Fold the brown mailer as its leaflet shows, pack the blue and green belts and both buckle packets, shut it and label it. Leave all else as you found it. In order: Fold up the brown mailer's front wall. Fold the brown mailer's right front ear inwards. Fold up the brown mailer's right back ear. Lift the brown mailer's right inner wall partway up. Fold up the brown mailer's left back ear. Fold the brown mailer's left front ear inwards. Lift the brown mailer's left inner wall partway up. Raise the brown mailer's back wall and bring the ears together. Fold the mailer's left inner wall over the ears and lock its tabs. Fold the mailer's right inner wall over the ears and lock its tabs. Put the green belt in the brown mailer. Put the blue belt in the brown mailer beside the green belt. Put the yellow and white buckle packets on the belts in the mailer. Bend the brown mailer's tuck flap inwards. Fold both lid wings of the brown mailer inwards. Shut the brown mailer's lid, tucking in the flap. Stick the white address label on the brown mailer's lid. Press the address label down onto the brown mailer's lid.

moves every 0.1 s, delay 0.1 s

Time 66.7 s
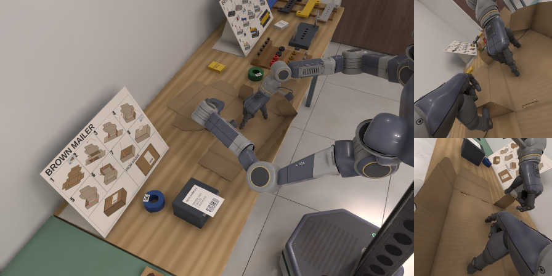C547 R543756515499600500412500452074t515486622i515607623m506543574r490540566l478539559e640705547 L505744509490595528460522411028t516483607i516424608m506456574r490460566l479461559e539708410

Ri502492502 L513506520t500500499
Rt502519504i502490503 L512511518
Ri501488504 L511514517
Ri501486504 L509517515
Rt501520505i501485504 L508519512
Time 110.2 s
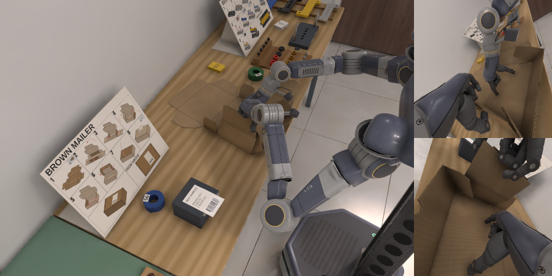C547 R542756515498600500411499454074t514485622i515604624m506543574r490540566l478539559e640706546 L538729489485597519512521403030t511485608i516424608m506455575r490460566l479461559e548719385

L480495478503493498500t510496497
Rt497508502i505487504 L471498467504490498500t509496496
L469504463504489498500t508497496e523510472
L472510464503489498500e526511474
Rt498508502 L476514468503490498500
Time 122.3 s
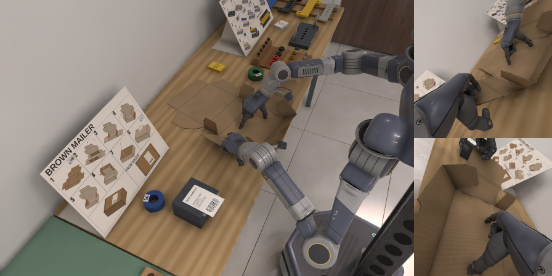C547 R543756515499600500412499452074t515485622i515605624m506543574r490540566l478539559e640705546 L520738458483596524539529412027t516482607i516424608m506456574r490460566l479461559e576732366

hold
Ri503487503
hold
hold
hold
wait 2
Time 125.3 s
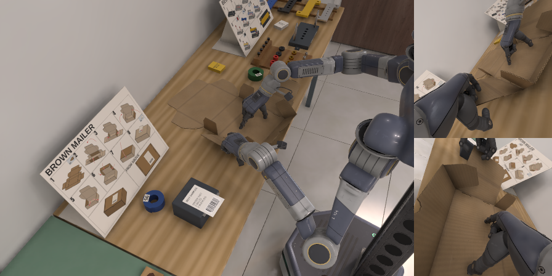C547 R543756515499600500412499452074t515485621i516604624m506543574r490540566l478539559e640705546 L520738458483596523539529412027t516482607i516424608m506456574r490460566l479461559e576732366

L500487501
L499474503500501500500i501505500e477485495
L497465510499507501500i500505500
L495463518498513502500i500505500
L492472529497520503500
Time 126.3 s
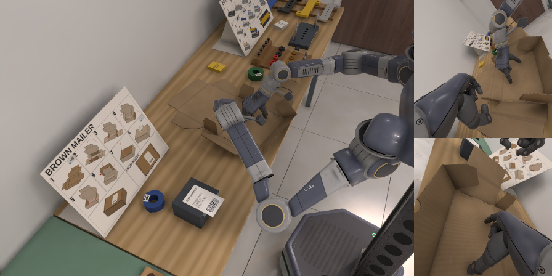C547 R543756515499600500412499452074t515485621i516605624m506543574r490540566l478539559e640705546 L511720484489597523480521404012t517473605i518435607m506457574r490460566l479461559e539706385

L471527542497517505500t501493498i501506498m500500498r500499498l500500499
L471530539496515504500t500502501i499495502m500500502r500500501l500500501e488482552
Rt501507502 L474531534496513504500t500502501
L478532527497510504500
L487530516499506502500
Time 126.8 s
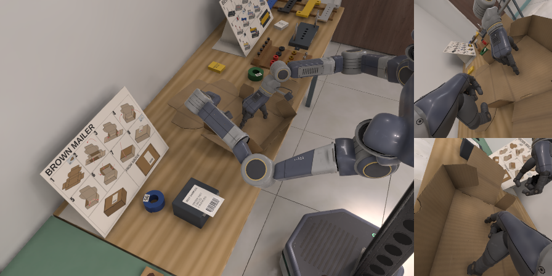C547 R542756515499600500412499452074t515485621i516605624m506543574r490540566l478539559e640706547 L497735505488597521453513413012t517472606i518434608m506457574r490460566l479461559e534697413

L494527505
L497525500499500501500
Ri502487504 L499520499
Ri502487503 L500512500
Ri502487503
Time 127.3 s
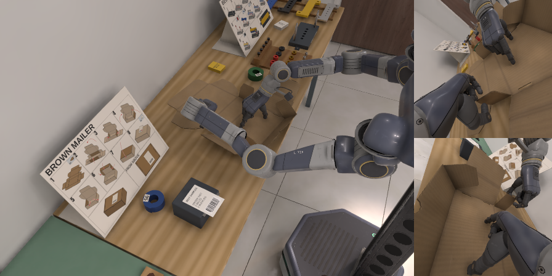C547 R543756515499600500412499452074t515485621i515604624m506543574r490540566l478539559e640706547 L496746506488597521451512414013t517472606i517433608m506457574r490460566l479461559e536700418

Rt501507501
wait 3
Rt501507502 Lt500499500i500502500
Lt500495500i500505500
hold
Li500505500
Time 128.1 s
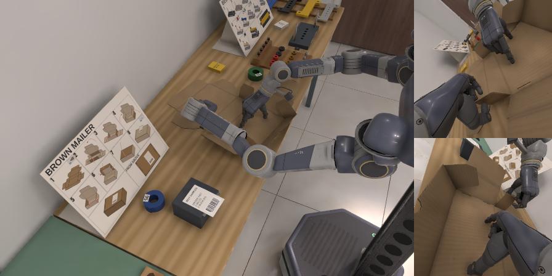C547 R543756515499600500412499452074t515485621i515605624m506543574r490540566l478539559e640706547 L496746506488597520451512414009t517470606i518436608m506457574r490460566l479461559e536700418

Li500505500
Lt500499500i500505500
Lt501498500i501505500
Lt501502500i501505500
Rt502507501 Li501505500
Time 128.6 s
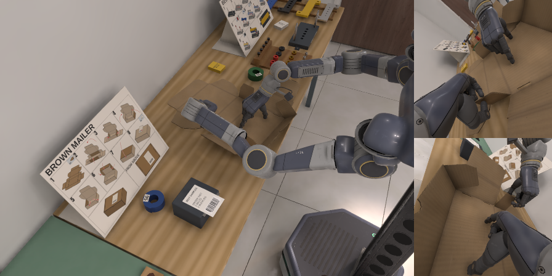C547 R543756515499600500412499452074t515485621i515605624m506543574r490540566l478539559e640706547 L496746506488597520451512414002t517467606i519443608m506457574r490460566l479461559e536700418

Li501505500
Lt500497499i500502498m500500499
Rt502507502 Lt500490497i501506496m500500497r500500498l500500498
Lt500496500i500501500m500499500r499500500l500500501
Lt500498499i500502500m500500501l500500501
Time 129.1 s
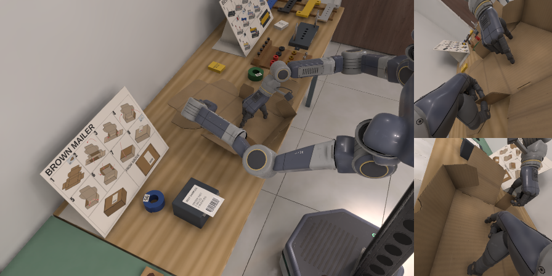C547 R543756515499600500412499452074t515485621i515605624m506543574r490540566l478539559e640706547 L496746506488597520451512414000t518466606i520450606m506456573r490460565l479461558e536700418

Rt502508502 Lt501493496i501506497m500501498r500500498l500500499
Lt501487492i502511492m500500497l501500497
Lt501487492i502511491m500500497
Lt501485492i502513491m500500497r500500497l501499497
Lm500500497
Rt502507502 L500501500m500500497r500500497l500500498
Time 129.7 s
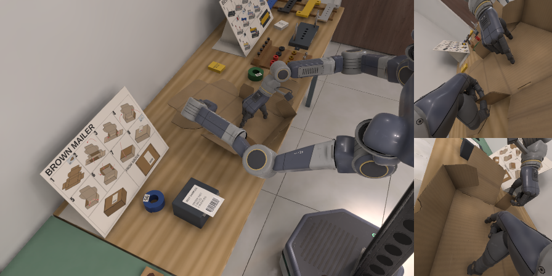C547 R543756515499600500412499452074t515485621i515605624m506543574r490540566l478539559e640706547 L496746506488597521451512414000t518464605i520450607m506456570r490460562l479460556e536700418

L500501501i503514491m500500497r500500497l500500498
hold
Lm500500497r500499497l500499498
Rt503507501
L500501501
Lt502485492i503514490m500499498r499499499l500499499
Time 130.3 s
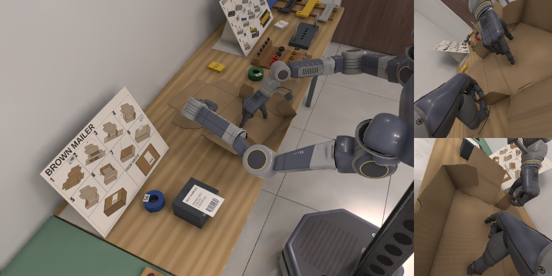C547 R543756515499600500412499452074t515485621i515605624m506543574r490540566l478539559e640706547 L496746506488597521451512414000t517464606i519450607m506456565r490459557l478459552e536700418

Rt503507502i503486504
L501501500
L504500498501500501500r500499499l500500499
L506499496
L508497494501500501500
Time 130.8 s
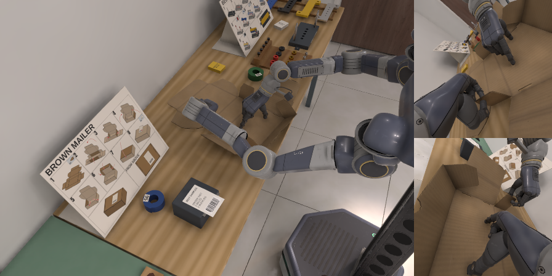C547 R542756515498600500412499452074t516485621i516604624m506543574r490540566l478539559e640706547 L497745506487597522451513414000t517464606i520450608m506455563r490458556l478458551e536701415

L512496492501500502500e500507480
Ri502487503 L515496490501500502500
L517498489502500502500
L519499488502500503500
L520502487502500503500
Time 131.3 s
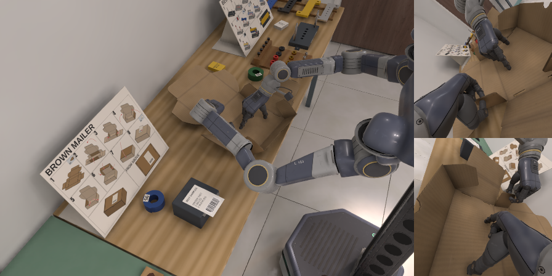C547 R543756515498600500412499452074t516485621i516604624m506543574r490540566l478539559e640705547 L504743502482595525450514414000t515463606i520450608m506455563r490458556l478459551e538707403

L519505487502500503500
L518509487502500502500
Rt503507501i501487503 L517512487502500502500e511514479
L516514488501500503500t506486492i503514489
L514517489501500503500
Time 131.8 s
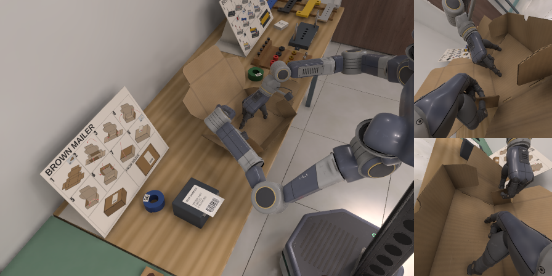C547 R543756515499600500412499452074t515485621i516605624m506543574r490540566l478539559e640705546 L513744495476592530449515415000t514463606i520450607m506455563r490458556l478459551e543714392

Rt504507502 L512517491501500502500
L509517493501500502500
Rt504507502 L506515495501500501500
R505519500 L504513496501500501500
R506510499 L501510498
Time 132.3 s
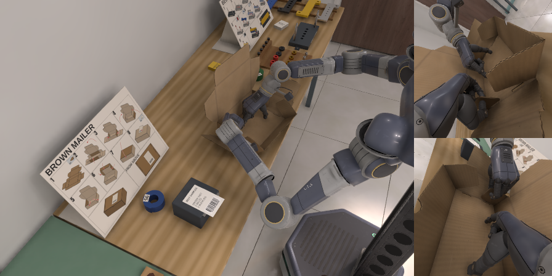C547 R543756515499600500412499452074t515485621i515605624m506543574r490540566l478539559e640705546 L518750491472590533449515416000t515464606i520450607m506454562r490458556l478459551e549721387

R507495498 L500508500
R508473497499501499500t504505501e505487509 L499507500t507485491i503513490
R507449497500503500500t500499501e502475513
R508436496500502500500t497496500i499508498e500470513
R510435495498501500500i499512497e500471511
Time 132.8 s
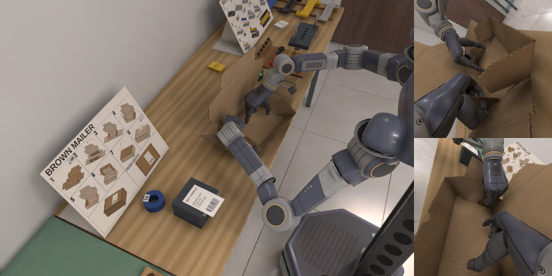C547 R546741514500600500411500454063t518490623i517592627m506543574r490540566l478539559e641697551 L518751492471590534448515416000t515464606i520450607m507454561r490458556l478459551e550721386

R519449502491496504500i499512497e517491509
R531469512482488508500
R537487519476484511500
R536499520475483512500
R529504516479485510500
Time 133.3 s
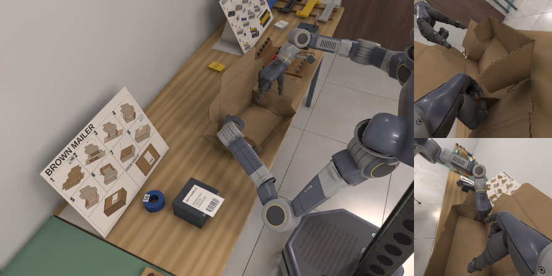C547 R560721518489595472422474443072t515488623i516605624m506543574r490540566l478539559e658706551 L518751492471590534448515416000t516464606i520450607m507454561r490458556l478459551e550721386

R520504511484489507500
R511503506490493504500
R505502502
hold
hold
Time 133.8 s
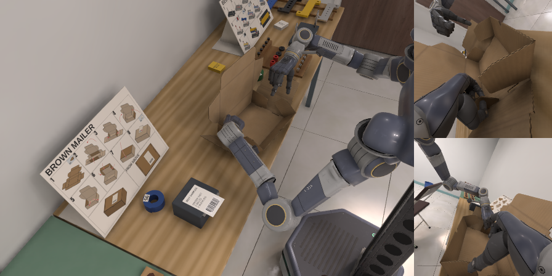C547 R568721521486586451434455440072t515488623i516605624m506543574r490540566l478539559e661712547 L518751492471590534448515416000t516464606i520450607m507454561r490458556l478459551e550721386

Lt507485491i503513491m500501502
hold
hold
R500500499
R501500498
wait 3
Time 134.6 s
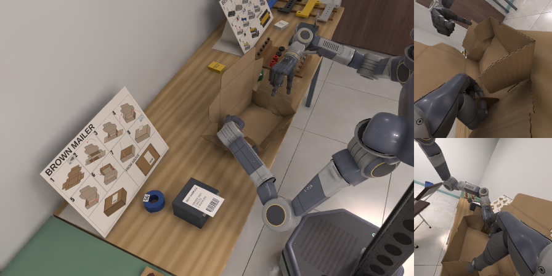C547 R568722521486586452434455440072t515488623i516605624m506543574r490541566l478539559e661712547 L518751492471590534448515416000t516464606i519450607m507454561r490458556l478459551e550721386

hold
hold
hold
hold
hold
hold
hold
hold
hold
hold
hold
hold
hold
hold
Lt508484491i503512492
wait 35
Ri500499500
Rt515507502i501507498m500500506r500499501
Rt546537497i504520490m499510532r500500517l501499506
Rt560568480i508528484m497553551r497527548l497508531
Rt541589460i509530477m498597529r492579546l487541544
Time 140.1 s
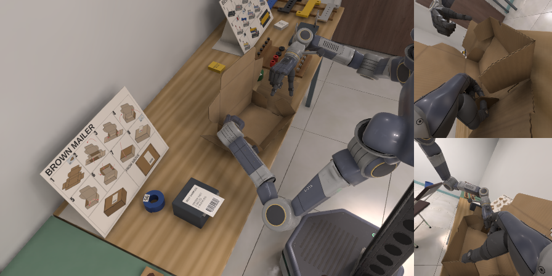C547 R568722521486586452434455440055t559519621i520623615m505554608r489541587l480538569e661713547 L518751492471590534448515416000t517464606i519450607m507454561r490458556l478459551e550721386

Rt499584453i507519483m499598495r493598516l478575524
Rt480553469l482574497
Rt478525486i502504495m501519487l494546482
Rt489507497m501506494r500510491l500512491
R500502500t495503500r500506494l502504495
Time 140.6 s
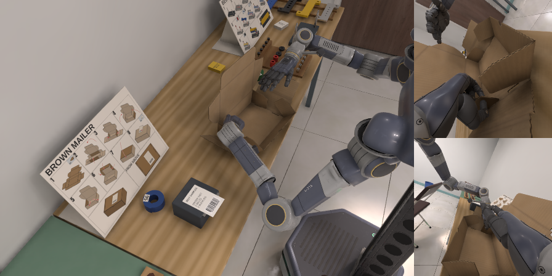C547 R568722521486586452434455440030t558602575i527643597m504651604r482639603l459620588e661713547 L518751492471590534448515416000t517464606i519450607m507454561r490458556l478459551e550721386

R501512499l501503497
R503524497m500501499r500503497e505509494
R504533497500499500500r500502498e507512491
R505538497t500501499l500500499e505515489
R505540496500499500500l500501498e505515488
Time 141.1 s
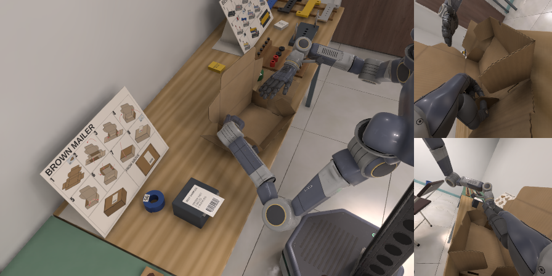C547 R569733520486586451435455439030t555603575i527643597m505653602r482644598l460623585e663716545 L518751492471590534448515416000t517464606i519450607m507454561r490458556l478459551e550721386

R505539497500499500500e503513489
R502533499t501500500l500501498
R497527501t501500500
R492520504
R489515507t498501500
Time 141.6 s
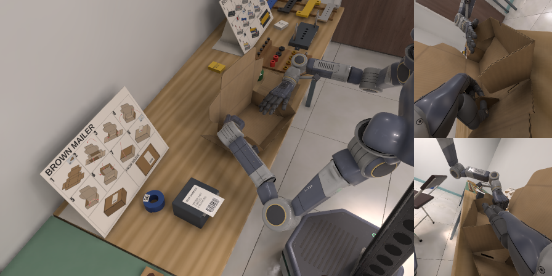C547 R569752520486586451435455439030t557604574i527643597m505653602r482644597l461621588e662723539 L518751492471590534448515416000t517464607i519450607m507454561r490458556l478459551e550721386

R489515508t499500500
R489519507l499502498
R491521505
R493522503l499502497
R498520499t502499501l500502498
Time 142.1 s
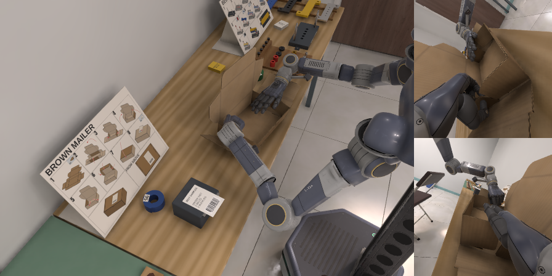C547 R563755526488586450434455439028t553605574i527643597m505653602r482644597l460623586e655720541 L518751492471590534448515416000t517464607i519450607m507454561r490458556l478459551e550721387

Rt502499501
Rt503498501
Rt505498501l500500499
Lt506488493i502509494
Rt507497501 L499504499t502496498i500503498m500500501
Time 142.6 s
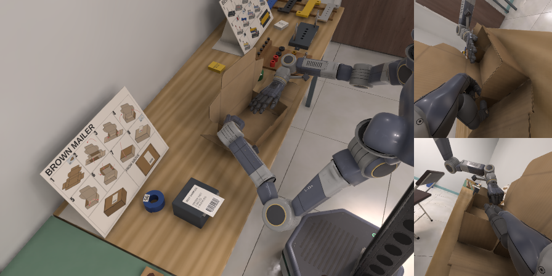C547 R562756526488586451435456439028t553605574i527643597m505653602r482644597l460624584e653719541 L518751492471590534448515416000t517464606i519450607m507454561r490458556l478459551e550721386

Rt506497501l500499501 L499503499t500501500i500499500
Rt506497501 L499502499t500502500i500498501
Rt506497500 L499500499t500504500i499496501
Rl500499502 L500498500t500505501i499495501
Rl500499502 L500494500t500509500i498487500m500502505r500500503l501501504
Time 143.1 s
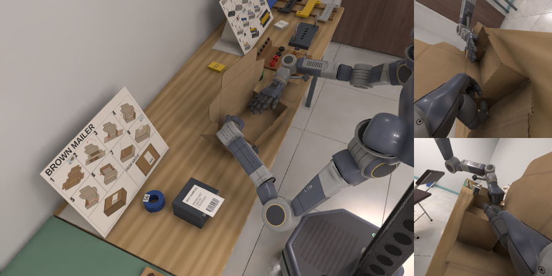C547 R562756526487586451435456439030t555604575i527643597m505653602r482645597l460623585e653719541 L518750491472590533449515415003t517468607i519447608m507454562r490458556l478459551e549721386

R504515494t505498500l500499501 L500484500t501505500m500502509r500501504l500501503
L501473500t501502499m500502508r500502507l501502506
L501463500500500499500t501497500m500501507r500501504l500501503e486483499
Rt502499500 L500458497501498498500r500499503l500500503e486481498
L498460487503490492500t500498500m500500503r500500502l500500502e495490490
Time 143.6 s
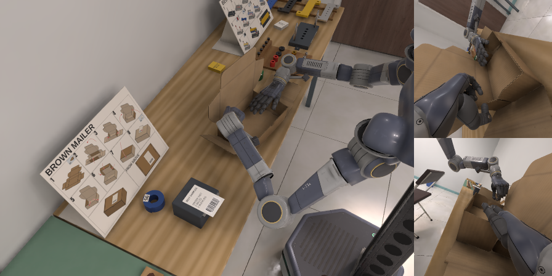C547 R562756526487587452435456438030t557603574i527643597m505653602r482645597l460622586e653719541 L518735491473590533450516415011t518471607i517435608m507457573r490459563l478460557e544714386

L496468475505482485500r500500502e506501481
L494479467507477481500e517511475
Rt503498501 L493489463508474479500r500500502l501500501
L492494461508472477500r500501501
L492496461508472477500r500501501l501500501
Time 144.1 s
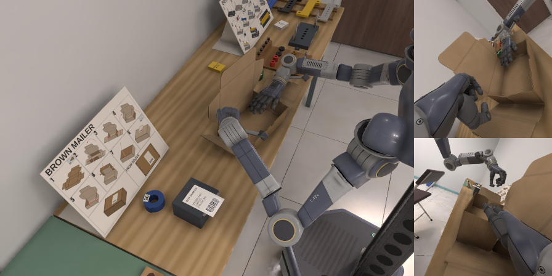C547 R562756526487586452435456438030t555604575i527643597m505653602r482645597l460622586e653719541 L515724473490593537501537407010t517471606i517435608m507457574r490459566l479461559e555721373

Rt503499500 L492498461508472477500
L493501462508473478500e534517487
L493506464508474479500e534516491
Rt504498500 L494510467507477481500
Rl499500500 L496509475505482485500
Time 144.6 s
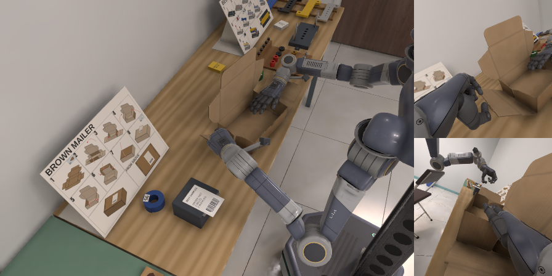C547 R562756526487586452435456438029t555604574i527643597m505653602r482645597l460622586e653719541 L511725453506586550560537429010t517471606i517435608m507457574r490460566l479461559e574731367

L497507483503487490500
Rt504498501 L499504491501494495500
Rt503499501
Rl500501500
Rt503498501
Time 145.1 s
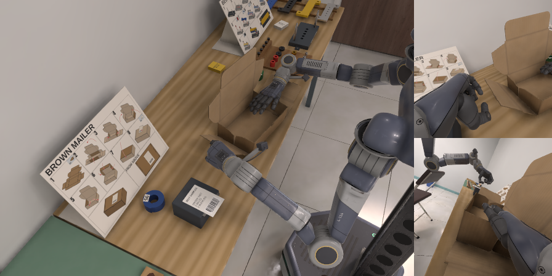C547 R562756526487587452435456438029t556604575i527643597m505653602r482645597l459623585e653719541 L510727448508584553571533437010t517471606i517435608m507457574r490460566l479461559e579734368

Rt502499500 L501500501500500500500
Rt504498500l501500500
Rt505498500
Lt500501502i500499503m499500502
Lt501508510i499490512m499499513r500500504l500501502
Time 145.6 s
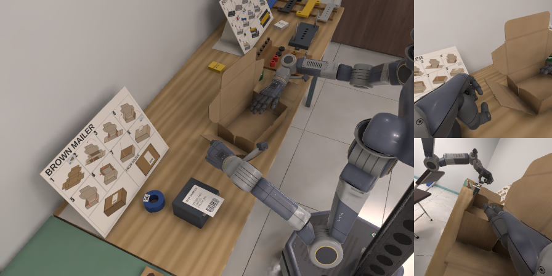C547 R562756526487587452435456438030t556604575i527643597m505653602r482645597l461622586e653719541 L510727448508584553571533438010t517471607i517435609m506457574r490460566l479461559e579734368

Rt504498500 Lt500523518i500475517m498484537r499497529l501503516
Rl499501498 L500500500t499531515i503465512m498453547r496469552l499489540
Lt499533506m498441536r497439549l493455546
Lt498521500i504485499m500460516r498438526l492434526
Rt504499500l499502497 Lt498511498i502494499m500478501r501465505l492446503
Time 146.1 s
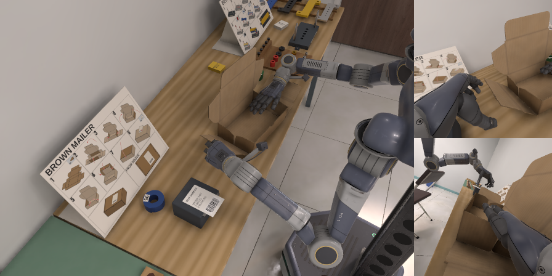C547 R562756526487587452435456438030t556604574i527643597m505653602r482645597l460621587e653719541 L510727448508584553571533438094t517509624i520397625m504403626r487408623l473423610e579734368

Lm500491499r501485498l499476494
Rl499503496 Lm500493499l500492496
Rt504498500 Ll501497498
Rt503498500l499502495
Rt503499500l500502496
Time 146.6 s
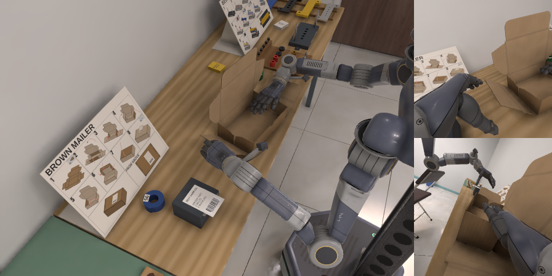C547 R562756526487587452435456438030t556604574i527643597m505653602r482645597l460623586e653719541 L510727448508584553571533438096t515512623i521396625m504394625r488394622l472397603e579734368

Rl500502495
Rl500503495
Rl499503494
Rl499503493
hold
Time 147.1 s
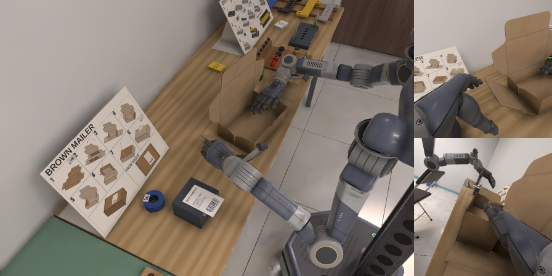C547 R562756526487587452435456438029t556604574i527643597m505653602r482645597l460625582e653719541 L510727448508584553571533438096t515512623i521396625m504394625r488394622l472398604e579734368

Rl499503493
Rl499502495
Rl500500498
Rl500499501
Rl500499503
Rl500499504
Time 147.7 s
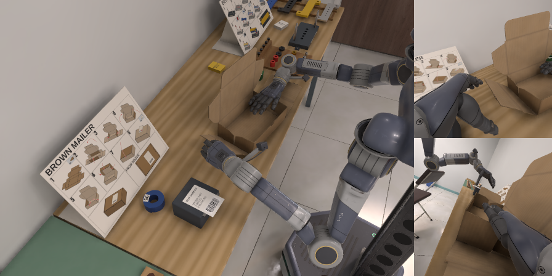C547 R562756526487587452435456438029t556604574i527643597m505653602r482645597l459627576e653719541 L510727448508584553571533438096t515512623i521396625m504394625r488394622l472398603e579734368

Rl500498504
hold
Rt502499500l500498503
hold
Rl501498503
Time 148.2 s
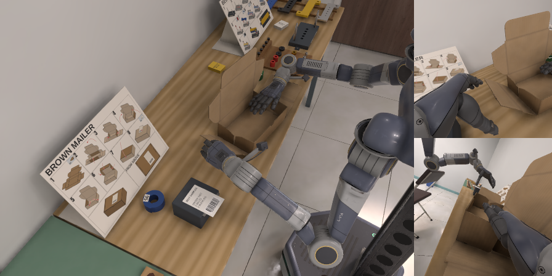C547 R562756526487587452435456438029t555605573i527643597m505653602r482645597l459625582e653719541 L510727448508584553571533438096t515512623i521396625m504394625r488394622l472397603e579734368

hold
Rt504498501l501499502
Rl500499502
Rl500498503
Rt504498501
Rl500498502
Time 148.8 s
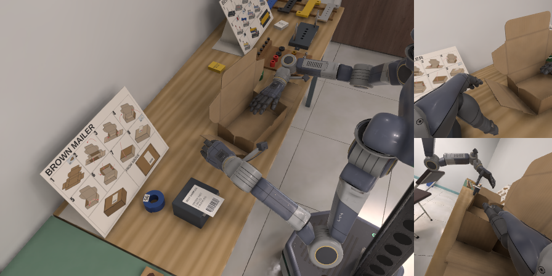C547 R562756526487587452435456438029t556604574i527643597m505653602r482645597l460623585e653719541 L510727448508584553571533438096t515512623i521396625m504394625r488394622l472397603e579734368

Rt504497501
Rt504498501l500499501
Rt503498500l500499501
hold
Rt502499500l500500501
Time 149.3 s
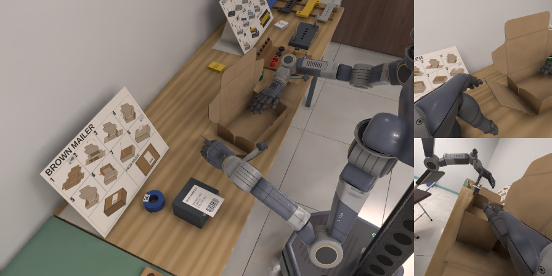C547 R562756526487586451435456438030t555604574i527643597m505653602r482645597l461621587e653719541 L510727448508584553571533438096t515512623i521396625m504394625r488394622l472397603e579734368

Rt502499500
Rt505498500l500501499
hold
hold
Rl499502498
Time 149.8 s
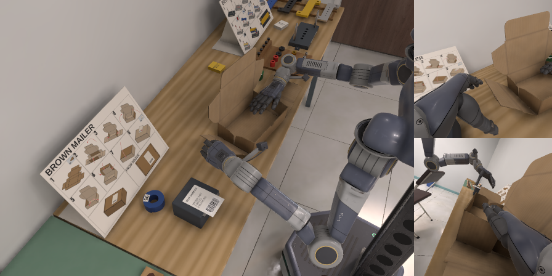C547 R562756526487586451435456438030t557604574i527643597m505653602r482645597l461622586e653719541 L510727448508584553571533438096t515512623i521396625m504394625r488394622l472397603e579734368

hold
Rt503499500
Rl499501499
Rl499500500
Rt501499500l500499501
hold
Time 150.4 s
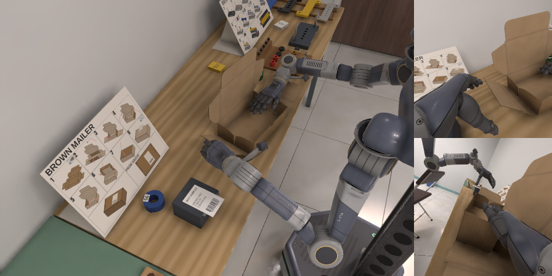C547 R562756526487587452435456438030t557604573i527643597m505653602r482645597l459624584e653719541 L510727448508584553571533438096t515512623i521396625m504394625r488394622l472397603e579734368

hold
Rt504498501l500501499
Rt505498501l500500499
Rl500500499
Rt501499500
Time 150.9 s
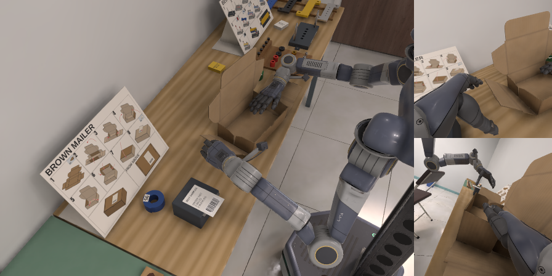C547 R562756526487587452435456438030t557604574i527643597m505653602r482645597l460624584e653719541 L510727448508584553571533438096t515512623i521396625m504394625r488394622l472397603e579734368

Rl500499501
hold
Rt501500500
Rt503499501l501499502
Rt502499501
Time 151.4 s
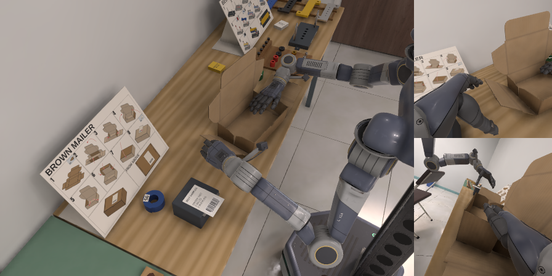C547 R562756526487587452435456438028t554605573i527643597m505653602r482645597l460623585e653719541 L510727448508584553571533438096t515512623i521396625m504394625r488394622l472397603e579734368

Rt504498501
hold
Rt505497500l499500500 L500503501t500489502i500505501m500505500r500505500l500504502
L498514502499501500500i500505501
Rl499500499 L496525503499502500500m500505500r500505500l500505502
